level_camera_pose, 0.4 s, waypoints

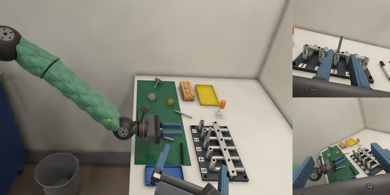R 117 392 314, 30 7 95, 94 13 -31, 110. L 154 633 654, 100 0 1, 1 0 -100, 30. Camera 750, 3 60 80, 100 -5 0
R529598328530507595594513469110 L539658413600500501501500400030

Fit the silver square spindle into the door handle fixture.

done
